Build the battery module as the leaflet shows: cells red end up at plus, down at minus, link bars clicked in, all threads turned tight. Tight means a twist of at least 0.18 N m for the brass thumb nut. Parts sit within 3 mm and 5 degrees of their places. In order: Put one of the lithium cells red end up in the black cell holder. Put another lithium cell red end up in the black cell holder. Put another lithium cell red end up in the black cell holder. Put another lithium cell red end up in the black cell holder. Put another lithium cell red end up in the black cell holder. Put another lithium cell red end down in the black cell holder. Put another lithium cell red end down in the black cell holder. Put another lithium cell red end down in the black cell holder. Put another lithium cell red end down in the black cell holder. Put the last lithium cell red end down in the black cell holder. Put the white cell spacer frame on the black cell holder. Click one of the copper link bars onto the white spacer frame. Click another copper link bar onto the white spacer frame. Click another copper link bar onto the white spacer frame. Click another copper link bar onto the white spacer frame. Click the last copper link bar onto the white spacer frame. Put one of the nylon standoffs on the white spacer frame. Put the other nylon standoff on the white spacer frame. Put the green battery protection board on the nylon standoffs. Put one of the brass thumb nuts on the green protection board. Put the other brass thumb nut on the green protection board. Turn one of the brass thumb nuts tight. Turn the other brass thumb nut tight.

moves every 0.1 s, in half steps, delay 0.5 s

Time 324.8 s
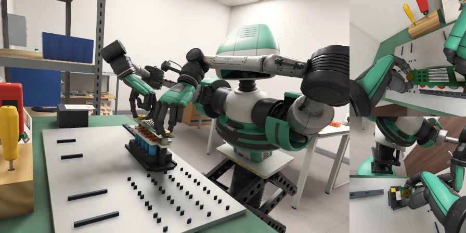C514 R481547434500600500600500495027t515525625i524568625m506568625r490540566l478539559e479521507 L502548400501600499552500585028t515475624i524431625m507432626r490460566l479461560e583497368

R502500500500506500500t500500499i500496500m500495500 L500500500500506500500t500494500i500506500m500506500
R502498500500506500500t500502499i499500500m500499500 L500500502500508500500t500496499i500502499m500502499
R500498502500508500500t500508498i499499499m500498499 L500500502500508500500t500491498i500503499m499503498r500499499l500499499
R500500502500518500500t501513497i499497499m500497498r500500497l501500498 L500500502500516500500t501487496i499505498m499505497r500500497l500500497
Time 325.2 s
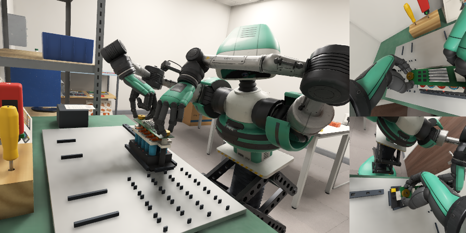C514 R481547434500600500600500495023t515527625i524566625m506565625r490540566l478539559e479521507 L503548399502600500553500585024t515473625i524434626m507434626r490460566l479461560e583497368

R500500500500554502500t501514497i500495499m500495498e494498551 L500500502500552500500t501487496i499506498l501500497
R502498500500590502500m500495498r500500497l501501497 L502500500500590500500i499507498m500506498r500500497l501500497e565542455
R502498501498606500500r500500497 L502498500500608502500r500500497l501499497
R500498502498610500500t502510497i499497499l501500498e511486600 L500498500500610502500t501490497
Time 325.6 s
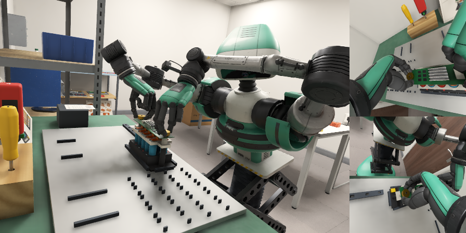C514 R481547434500600500599500490020t515527624i523563625m506563626r490540566l478539559e479522508 L502548399502600500557499582019t515470625i524436626m507436626r490460565l479461560e584498367

R500500500498608500500t502509498i499498499m500496498r500500497l500500498 L500498500500608500500t500488497r500500497l500500498
R500500500498606500500t502511497i499497499m500495498l500500498 L500498502500606500500l500500498
R500498502498606499500t502512497i499496499r500501497l500500498e523472558 L500500500500606502500r500499497l500500498
R500498502498606499500m500494498l500501498 L500498500500606502500l500499498
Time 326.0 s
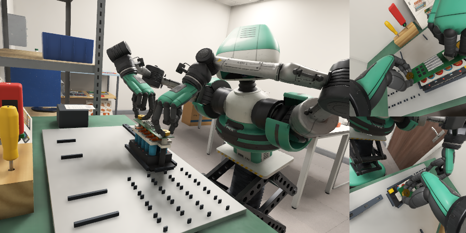C514 R481547434499600501578502437018t514529624i524562625m506563625r490540562l479540556e479521524 L503548400502600499593498538018t515469624i524436625m506437625r490460562l479461556e594506359

R500498502498606500500r500501498l500501498 L500498500500606500500e451528502
R500498500500606500500r500501498l500501498 L500498500500606500500
R500498500500608500500e514442464 L500498500500608500500t501488496r499499499l500499499e420514520
R500498502500610500500 L500500500500610500500
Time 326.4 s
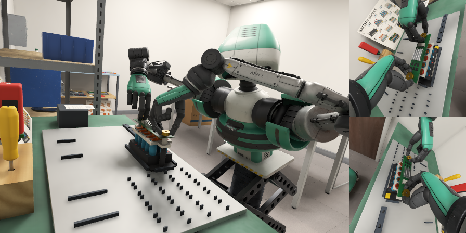C514 R481548434500600501508501400018t515529624i524563625m506563625r490540559l479540554e483516539 L502548400502600499591498460018t515470625i524436625m506437625r490460559l479460553e598517355

R500498502500612500500r499502499l500501499e518436423 L500498500500610500500e407502542
R500498502500610500500 L500498502500610500500t501489497m500505498r500499499l500499499
R500498502500578502500 L500498502500578500500t500492498i499505499m500504499r500498499
R500498502500534502500t500510498 L500498502500532500500t500491498
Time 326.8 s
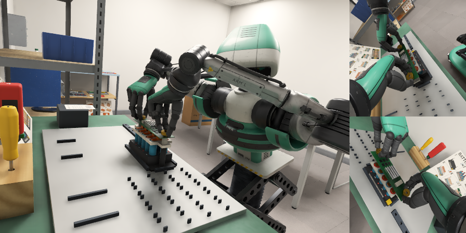C514 R481548434501600500435501424018t515530624i523563625m507564625r490541557l478541552e486506538 L502548400501600499535499406018t515469625i524436625m506437625r490459557l479459552e585522357

Rt500508498i500496499m499495498 L502498501498506500500
Rt500510498 Lt500491498
Lt500492498m500503499l500500501
R500498502500496500500t500504499i499498499m500498499 L502498500498498500500t500496499i500502499m500501499l500500501
